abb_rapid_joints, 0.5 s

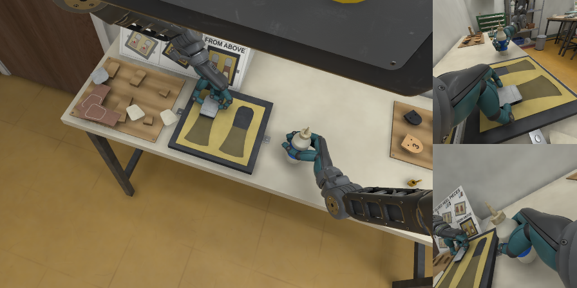R joints -20 23 -43 53 12 48 72, 180 -125 54, 20 89 -41, 97 -22 0, 12, tips 15 32 122, 21 59 124, 4 60 123, -12 66 122. L joints 10 20 -52 51 87 -59 -86, 225 121 17, -45 -6 -89, -6 100 -4, 28, tips 16 -17 107, 16 -77 108, 6 -44 66, -10 -42 59. Torso joints 665. Base. Camera -280 -44 793, 45 12 -88, 35 -93 5
T_ROB_R: MoveAbsJ [-20.1,22.6,-42.8,52.7,11.7,48.2,72.2], vmax, fine, tool0;
T_ROB_R: g_MoveTo 12.2;
T_ROB_R: Set_thumb [15.1,32.4,122.4];
T_ROB_R: Set_index [21.2,58.9,123.7];
T_ROB_R: Set_middle [4.4,60.2,123.4];
T_ROB_R: Set_ring [-12.0,65.9,121.8];
T_ROB_L: MoveAbsJ [10.2,20.4,-52.1,50.8,87.4,-58.9,-85.8], vmax, fine, tool0;
T_ROB_L: g_MoveTo 28.1;
T_ROB_L: Set_thumb [16.3,-17.2,106.9];
T_ROB_L: Set_index [16.0,-76.8,107.6];
T_ROB_L: Set_middle [6.2,-43.8,65.7];
T_ROB_L: Set_ring [-9.8,-41.8,58.5];
Set_torso [665.0];
Set_base [0.0,0.0,0.0];

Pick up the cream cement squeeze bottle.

T_ROB_R: MoveAbsJ [-20.1,22.6,-42.8,52.8,11.7,48.1,72.2], vmax, fine, tool0;
T_ROB_R: g_MoveTo 0.0;
T_ROB_R: Set_thumb [17.9,43.4,119.4];
T_ROB_R: Set_index [20.8,52.5,122.0];
T_ROB_R: Set_middle [4.4,60.8,123.5];
T_ROB_R: Set_ring [-12.0,60.8,119.8];
T_ROB_L: MoveAbsJ [10.4,20.1,-52.1,50.2,87.3,-58.8,-86.2], vmax, fine, tool0;
T_ROB_L: g_MoveTo 13.4;
T_ROB_L: Set_thumb [16.2,-19.8,106.3];
T_ROB_L: Set_index [16.9,-72.8,106.3];
T_ROB_L: Set_middle [6.2,-43.6,65.8];
T_ROB_L: Set_ring [-9.8,-41.9,58.4];
Set_base [0.0,-0.1,0.0];
